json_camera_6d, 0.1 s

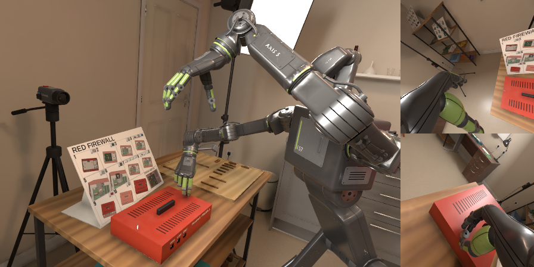R -52 232 994, -11 96 25, -12 23 -96, 20, tips 15 29 124, 24 64 125, 6 64 125, -10 40 66, -21 40 59. L -24 -70 619, -11 96 25, 97 4 25, 96, tips 15 12 123, 21 -106 124, 4 -106 125, -13 -107 122, -28 -104 102. Base. Camera 568, 11 -96 -25
{"right": {"position": [-0.052, 0.232, 0.994], "rotation": [0.986, 0.140, -0.092, -0.123, 0.235, -0.964], "gripper": 0.020, "thumb": [0.015, 0.029, 0.124], "index": [0.024, 0.064, 0.125], "middle": [0.006, 0.064, 0.125], "ring": [-0.010, 0.040, 0.066], "little": [-0.021, 0.040, 0.059]}, "left": {"position": [-0.024, -0.070, 0.619], "rotation": [-0.233, -0.268, 0.935, 0.967, 0.041, 0.253], "gripper": 0.096, "thumb": [0.015, 0.012, 0.123], "index": [0.021, -0.106, 0.124], "middle": [0.004, -0.106, 0.125], "ring": [-0.013, -0.107, 0.122], "little": [-0.028, -0.104, 0.102]}, "base": [0.000, 0.000, 0.000]}

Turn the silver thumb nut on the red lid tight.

{"right": {"position": [-0.052, 0.232, 0.994], "rotation": [0.986, 0.140, -0.092, -0.123, 0.235, -0.964], "gripper": 0.014, "thumb": [0.015, 0.033, 0.124], "index": [0.024, 0.060, 0.125], "middle": [0.006, 0.060, 0.125], "ring": [-0.010, 0.040, 0.066], "little": [-0.021, 0.040, 0.059]}, "left": {"position": [-0.024, -0.070, 0.619], "rotation": [-0.233, -0.268, 0.935, 0.967, 0.041, 0.253], "gripper": 0.096, "thumb": [0.015, 0.012, 0.123], "index": [0.021, -0.106, 0.124], "middle": [0.004, -0.106, 0.125], "ring": [-0.013, -0.107, 0.122], "little": [-0.028, -0.104, 0.102]}, "base": [0.000, 0.000, 0.000]}
